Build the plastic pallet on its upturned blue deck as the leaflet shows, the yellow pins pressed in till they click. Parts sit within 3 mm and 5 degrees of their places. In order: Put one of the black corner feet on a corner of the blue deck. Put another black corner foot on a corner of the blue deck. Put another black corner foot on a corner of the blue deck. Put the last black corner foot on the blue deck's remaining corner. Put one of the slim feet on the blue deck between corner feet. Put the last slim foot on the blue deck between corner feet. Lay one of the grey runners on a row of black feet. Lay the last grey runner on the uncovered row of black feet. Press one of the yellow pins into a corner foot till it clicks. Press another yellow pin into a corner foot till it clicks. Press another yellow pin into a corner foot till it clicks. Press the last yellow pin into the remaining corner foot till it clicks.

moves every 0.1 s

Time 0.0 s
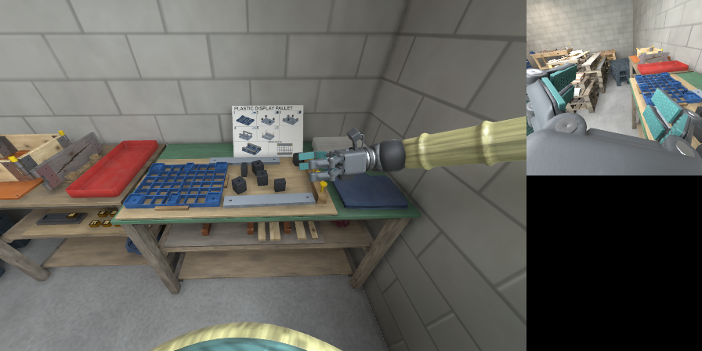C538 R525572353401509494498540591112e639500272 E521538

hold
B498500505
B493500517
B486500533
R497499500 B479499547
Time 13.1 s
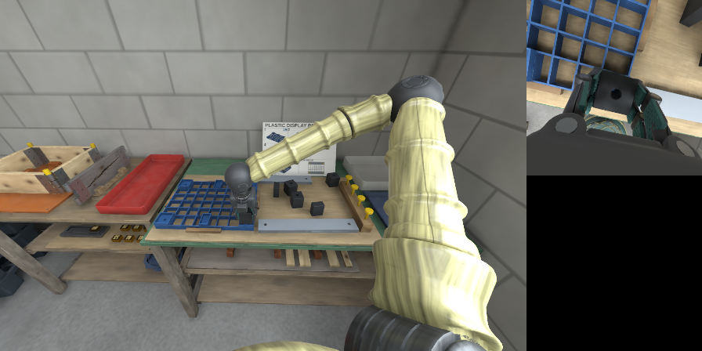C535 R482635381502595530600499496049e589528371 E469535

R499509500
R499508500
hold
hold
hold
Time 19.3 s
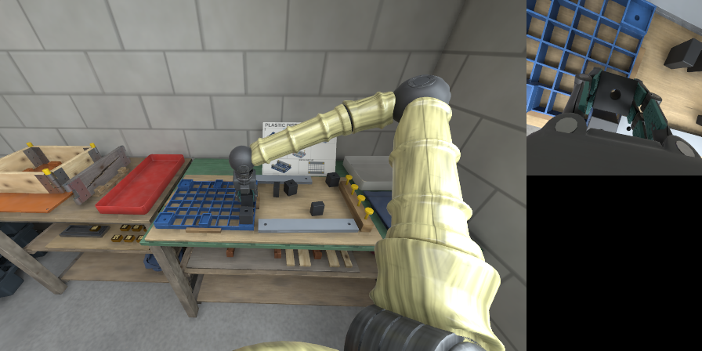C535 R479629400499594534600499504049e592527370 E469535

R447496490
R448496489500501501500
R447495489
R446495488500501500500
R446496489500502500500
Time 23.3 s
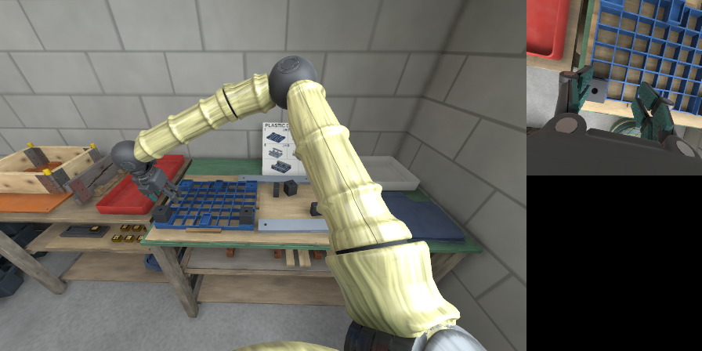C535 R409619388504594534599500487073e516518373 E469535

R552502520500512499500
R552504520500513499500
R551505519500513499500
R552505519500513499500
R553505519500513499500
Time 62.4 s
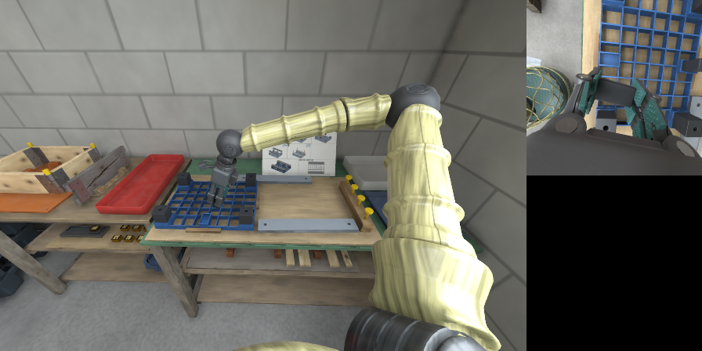C535 R454616384469595506519500598049e591532373 E469535

R454517494500484501500
R463530496500487501500
R478535498500492501500
R490532499500496501500
R497520500
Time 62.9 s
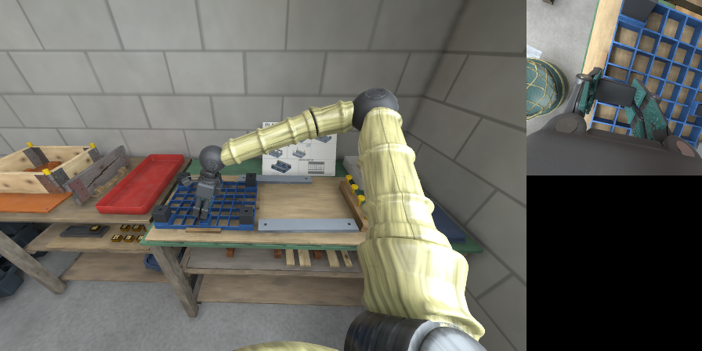C535 R440631382468595500502501600049e572536380 E469535

hold
hold
hold
R500505502
R501511504500501499500
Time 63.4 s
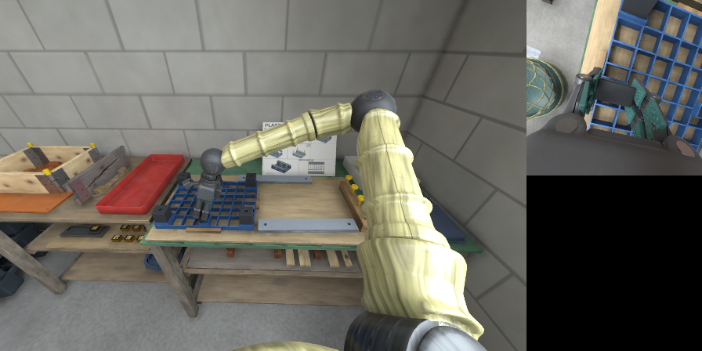C535 R440633382468595500503501600049e572537381 E469535

R500512503
R500511501
R500510499
R500509499
R500505500
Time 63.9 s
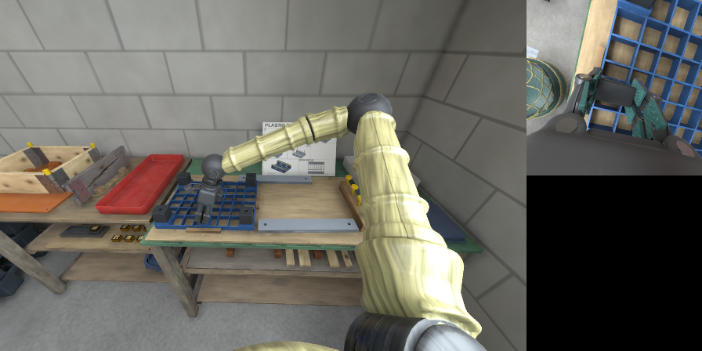C535 R440638383468595500503501600049e570539382 E469535

hold
hold
R500504500500500499515
hold
hold
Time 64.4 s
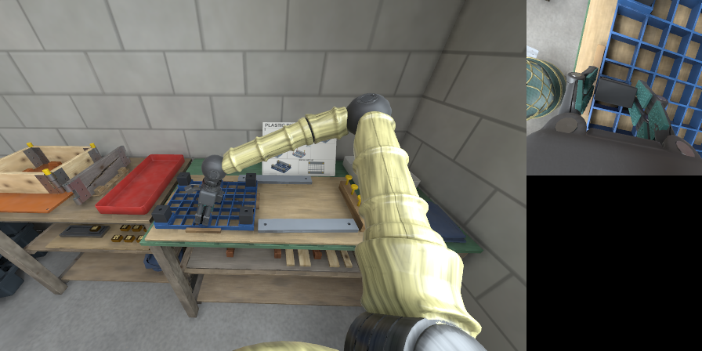C535 R440639383469595500503501600064e570539382 E469535

hold
R500491499
R500478499
R507468499
R519463499
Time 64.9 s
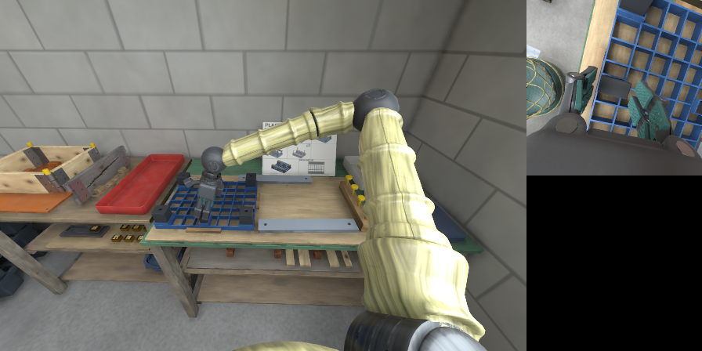C535 R441631383469595501503501600064e573536380 E469535

R534471498500499500510
R546487499
R553501499
R555505498
R555505498e557525479
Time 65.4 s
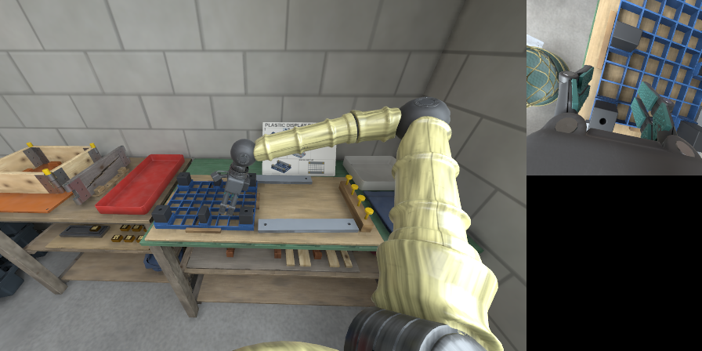C535 R468625382468595500502500600074e600540371 E469535

R555505498500499499500
R555506498
R555505498
R555505498
R555505498500499499500
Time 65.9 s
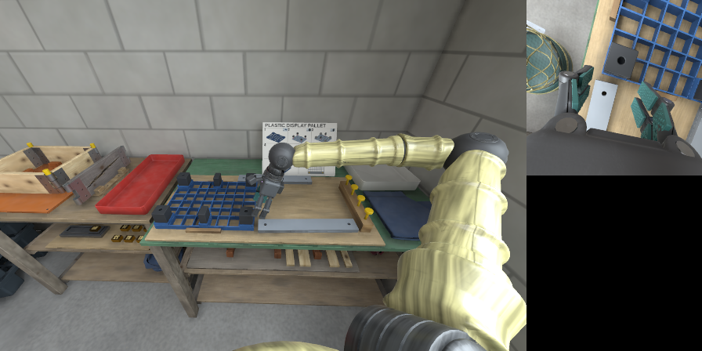C535 R498627381468595500501500600074e630556355 E469535

R555506498
R556506497
R555505498
R555505498
R555505498500499499500
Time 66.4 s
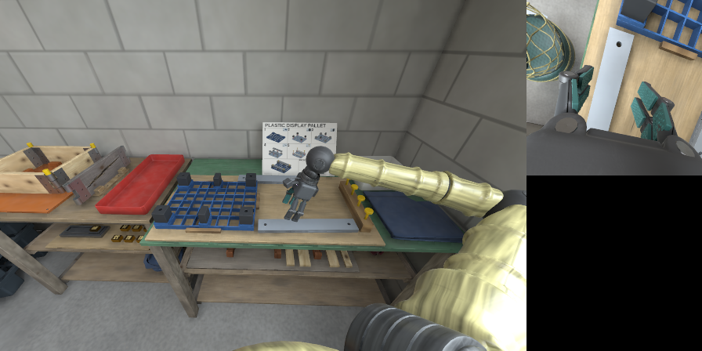C535 R527629380468595500500500600074e653583331 E469535

R555505497
R547509498
R531515499499500498500
R517514499
R506507500
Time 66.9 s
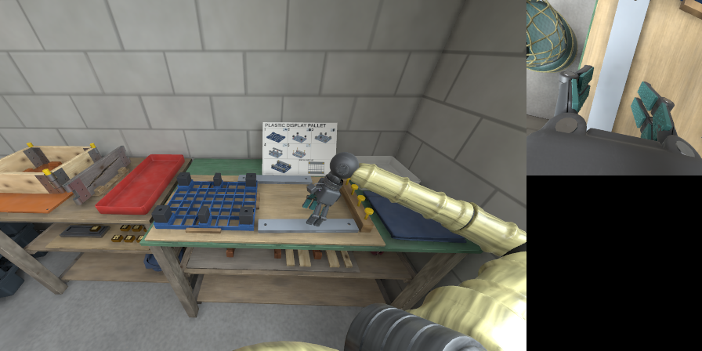C535 R545635379468595499499501600074e660602312 E469535

hold
hold
hold
R500507499
R500515499
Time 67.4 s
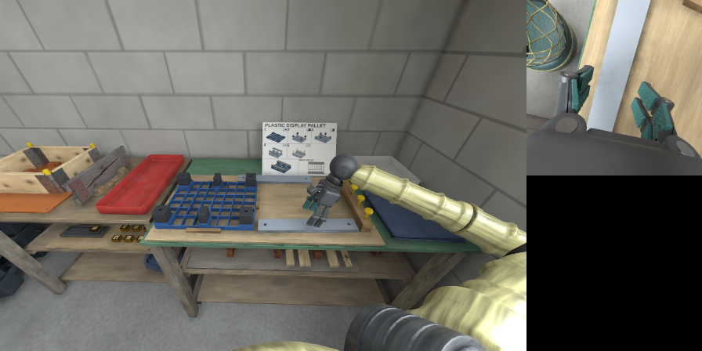C535 R545637379469595499499501600074e660602312 E469535

R500521499
R500522499
R499518499
R499513499
R500508499
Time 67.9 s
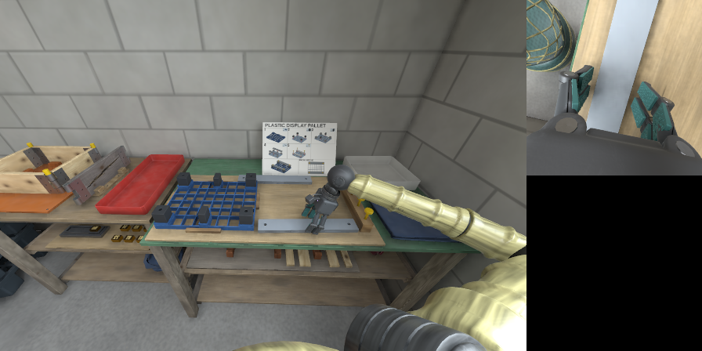C535 R545647379469595499499501600074e661603311 E469535

R500505499
hold
hold
R499499500500500500475
R500500500
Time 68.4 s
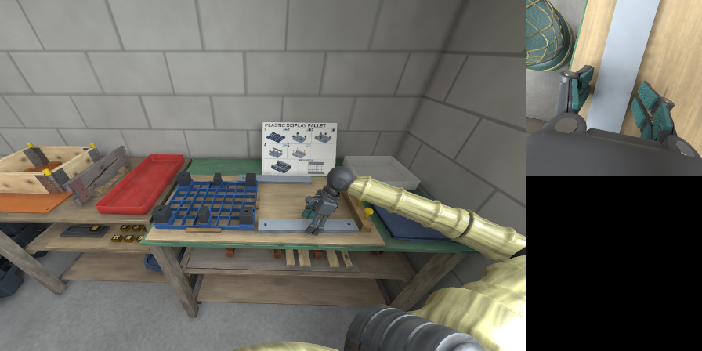C535 R545647379469595499499501600068e661603310 E469535

hold
hold
hold
hold
R499486499
R499471499
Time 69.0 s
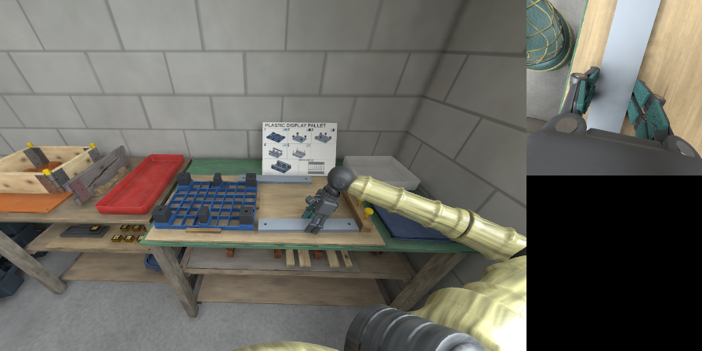C535 R545646379469595499499501600057e661603310 E469535

R499456500
R498448499
R490447499
R479454500
R463471502
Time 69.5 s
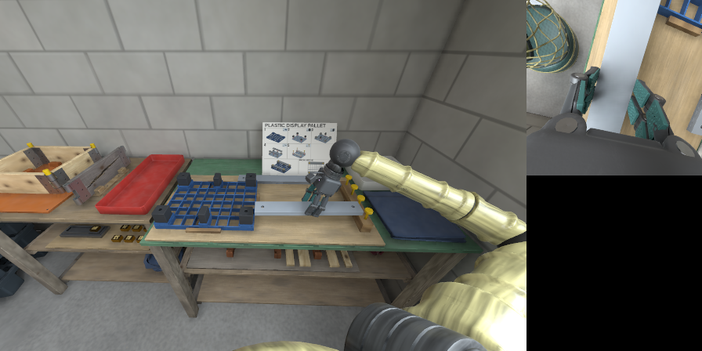C535 R542623379469595499500501600057e658596319 E469535

R450487502
R444497502
R444500502
R444501502501501501500
R444500502
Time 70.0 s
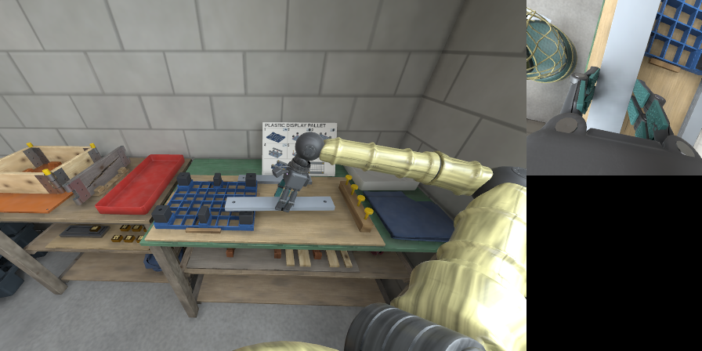C535 R513618380470595500500501600057e644569342 E469535

R444500501e458458539
R444500501500500501500
R444501502
R444500502
R444500501
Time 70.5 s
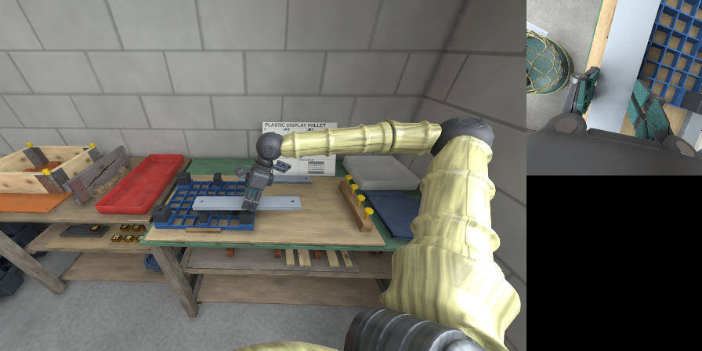C535 R483619381470595500501501600057e618547362 E469535

R444500501501501501500
R444501502
R445500502
R444500502500500501500e445488520
R447501502
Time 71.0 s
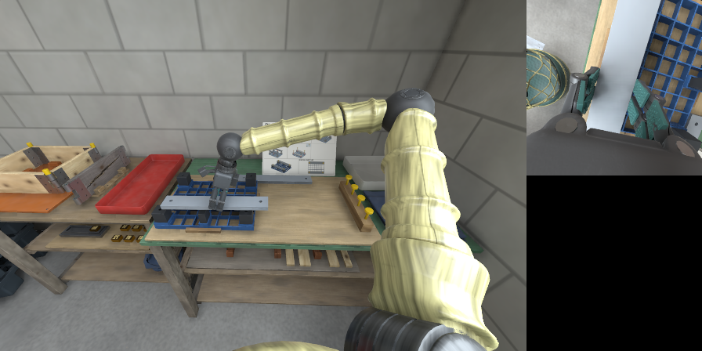C535 R453620382470595500502500600057e587535375 E469535

R460508501
R475512501
R489509501
R498503501500501501500
hold
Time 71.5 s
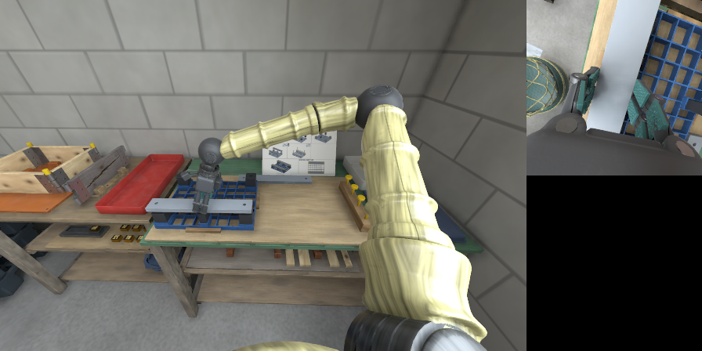C535 R441624383469595500503501600057e574534379 E469535

hold
R502505499
R504511499
R503513500
R501511500
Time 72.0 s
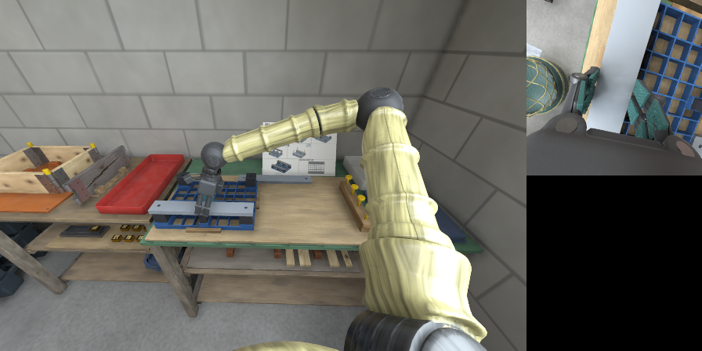C535 R442628383469595500503501600057e575535379 E469535

R499506500
hold
hold
R500501500500500500514
hold
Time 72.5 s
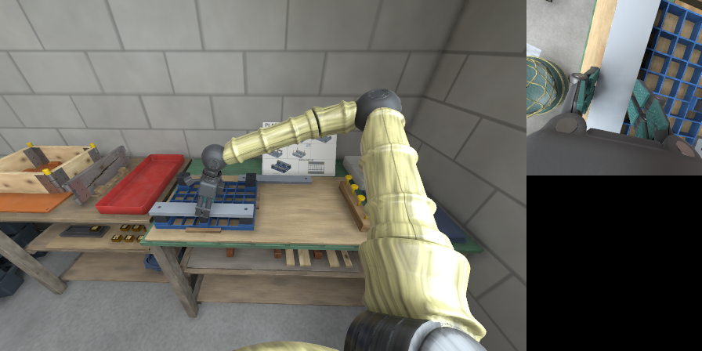C535 R442629383469595500503501600059e574536380 E469535

hold
hold
R500497499
R500486500
R503475503
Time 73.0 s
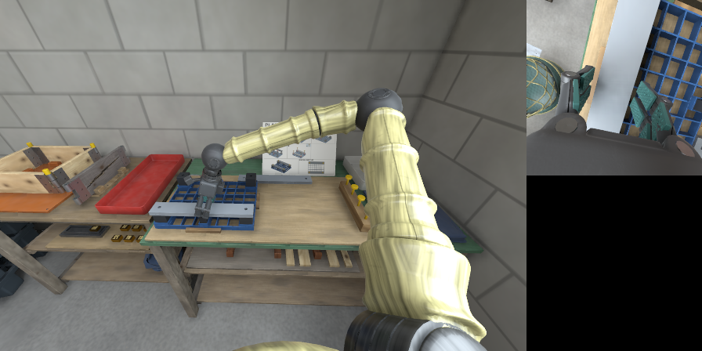C535 R442627383469595500503501600071e575535379 E469535

R515475514500500501500
R527482526500500501503
R535493535
R537501538
R537504539500500500500
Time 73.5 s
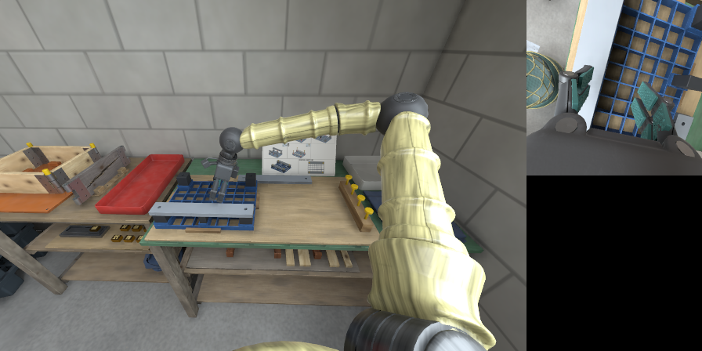C535 R457620397468595500503501600074e590538375 E469535

R537504538500500501500
R538504538
R538505539
R537504538
R537504538501500500500e521517493
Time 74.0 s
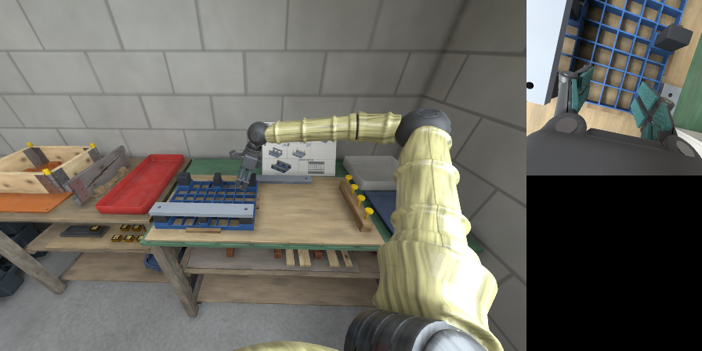C535 R475622416467594500503501600074e605547371 E469535

R538504538501500501500
R538505538
R537504538
R537504538500500500500
R537503537500500501500
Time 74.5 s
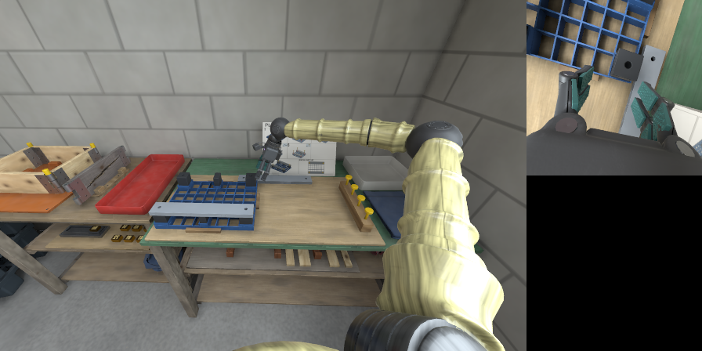C535 R498625440465594500502501600074e613554368 E469535

R537504538
R536507537
R533511534501500500500
R523518524
R512522512501501500500
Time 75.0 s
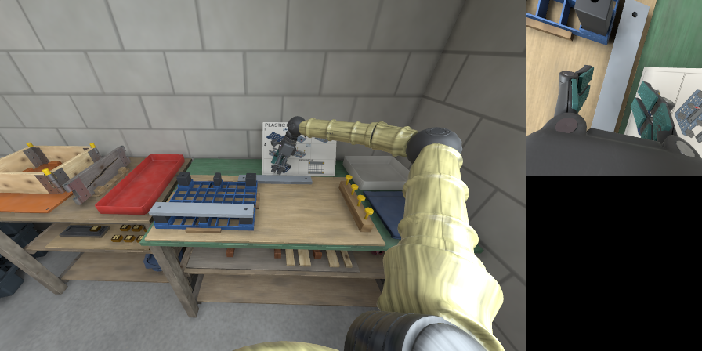C535 R516631458464593500502501600074e614558368 E469535

R503515503
R499504500
hold
hold
hold
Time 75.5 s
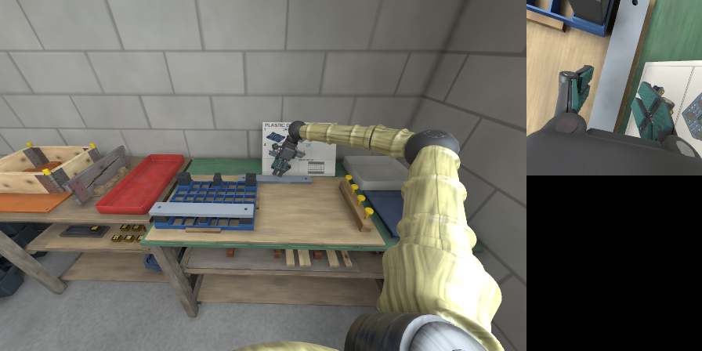C535 R517635459464593501503500600074e614559368 E469535

hold
R500507500
R499515500
R499521500
R499522500
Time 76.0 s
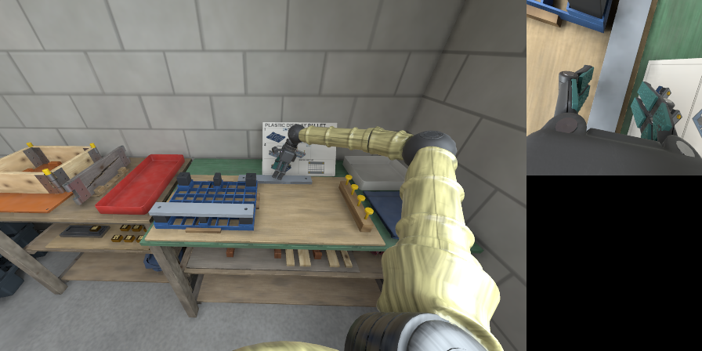C535 R517641459464593501503501600074e613561369 E469535

R499518499
R499513499
R500507499
R500504499
hold
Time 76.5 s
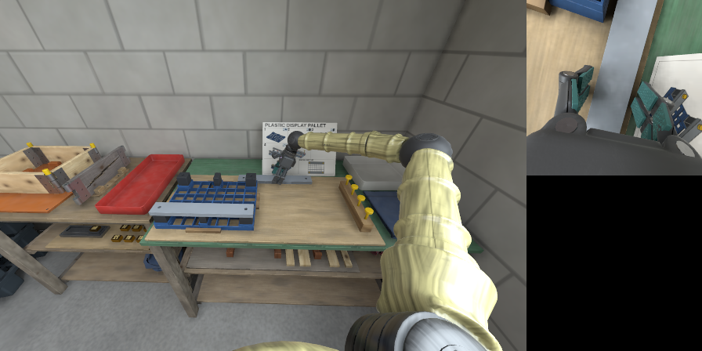C535 R517647459464593501503501600074e613563369 E469535

hold
R499499500500500500475
hold
hold
hold
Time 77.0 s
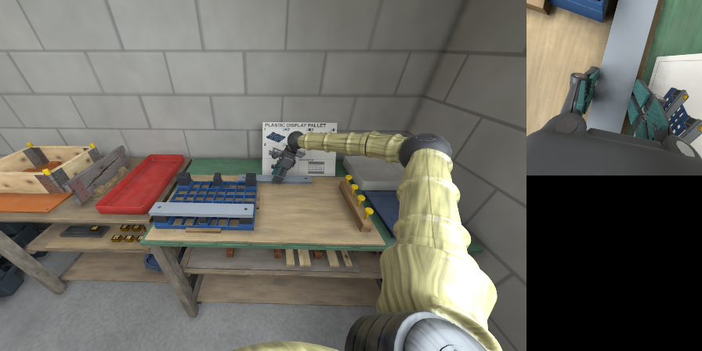C535 R517648459464593501503501600057e613563370 E469535

hold
hold
R500487499
R500473499
R499458499
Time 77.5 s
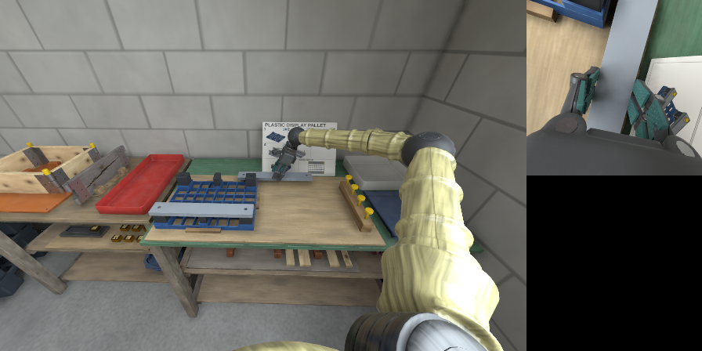C535 R517640459464593501503501600057e613561369 E469535

R497451498
R489454496
R478462494
R464477492
R454490490
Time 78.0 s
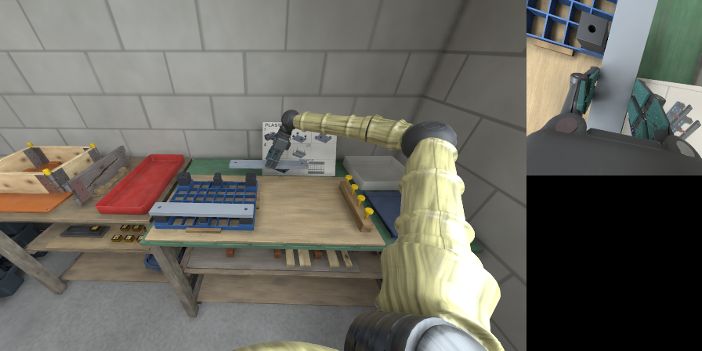C535 R505622457464593501503501600057e610554369 E469535

R450498489
R450498488
R450497488
R450496488
R449496488
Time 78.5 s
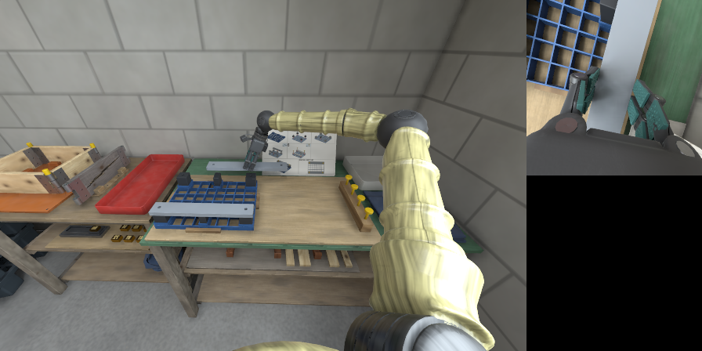C535 R478621451464593500503501600057e595549376 E469535

R449497488
R451497489
R451497489
R451497488
R452498488
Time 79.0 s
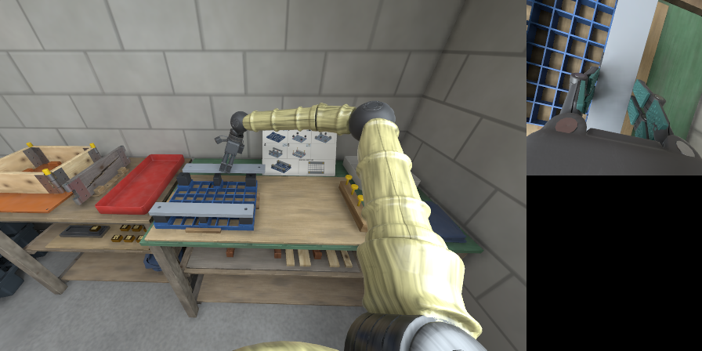C535 R454621445464593500503501600057e575544382 E469535

R464504491
R480510495
R493508498
hold
hold
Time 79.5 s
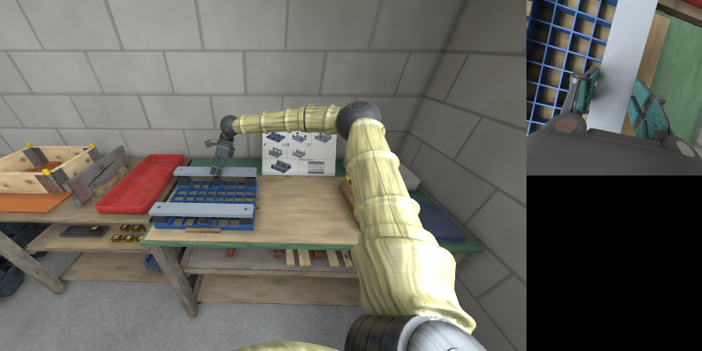C535 R443624443464593501503501600057e566545384 E469535

hold
hold
hold
hold
R501499500
hold
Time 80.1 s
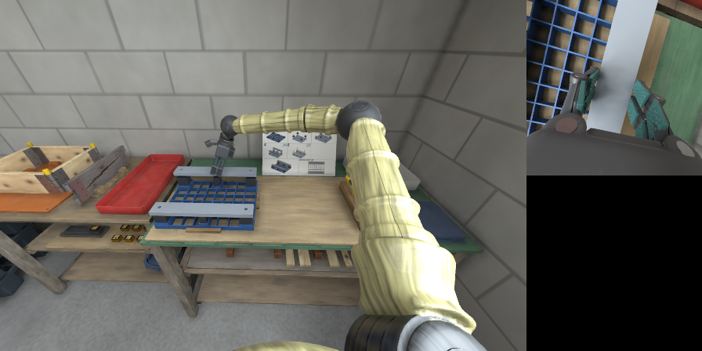C535 R444624443464593501503500600057e567545384 E469535

hold
hold
R500504498
R500510498
R500512498
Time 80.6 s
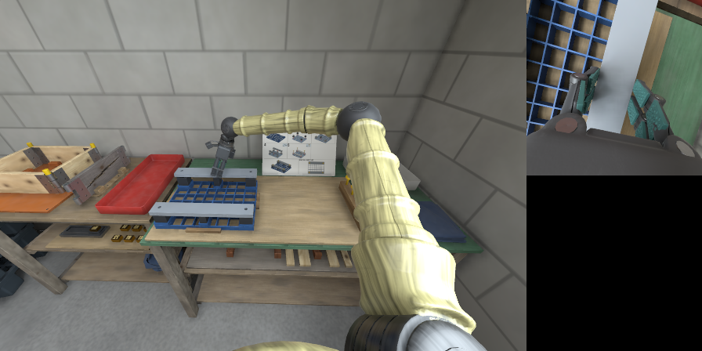C535 R444626443464593501503500600057e567546384 E469535

R500510499
R500505499
R500501499500500501500
hold
hold
R499500500499500500514
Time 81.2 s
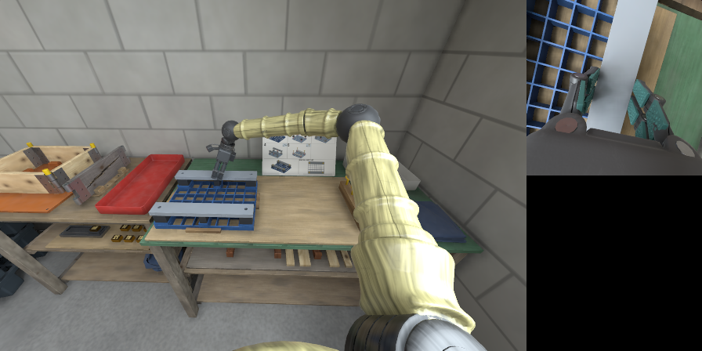C535 R444629442464593501503500600057e567547385 E469535

hold
R499500500500500500500
hold
R501497499
R503488499501501500500
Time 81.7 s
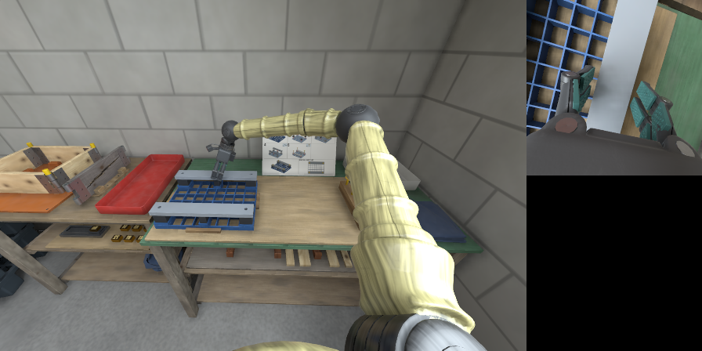C535 R444629443464593500503501600071e567547385 E469535

R509478499501503499500
R526481499503508496500
R543490498506514494481
R552496498507516493500
R553497499507516493500e535486484
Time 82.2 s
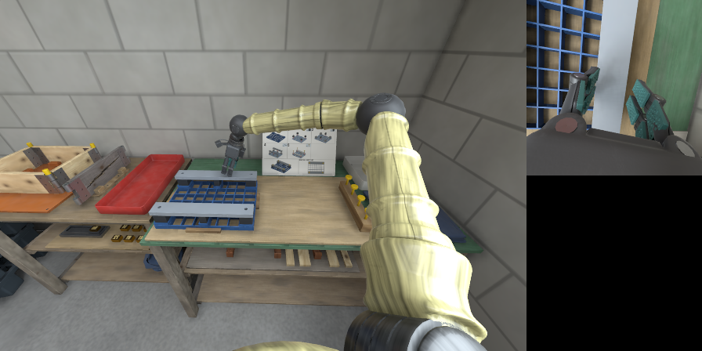C535 R460622442472595514521492598051e580538379 E469535

R552497499507516493500
R553497498506517493500
R554496498505517494500
R554496498504516495500
R556496498502516497500
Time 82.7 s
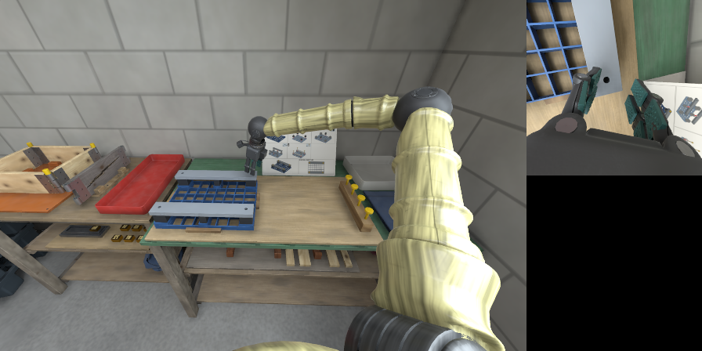C535 R490620442488595530547479586052e599533369 E469535

R556496498500516500500
R556496498500516501500
R555497498499516501500
R555497498499516501500
R556496498499516501500
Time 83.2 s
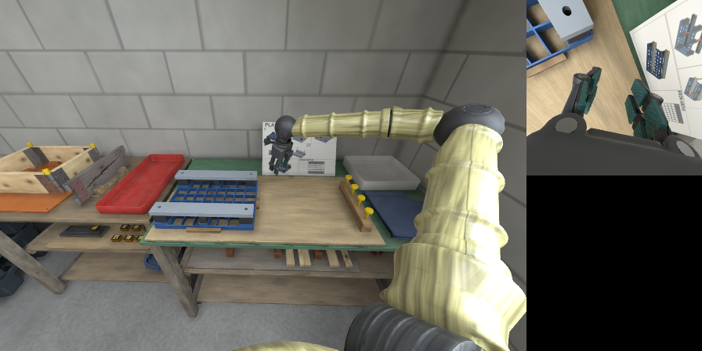C535 R520618440495594533571480568052e622541357 E469535

R556496497499515502500
R556496498500515502500
R556497498499516501500
R555497497498516501500
R555497497497516501500
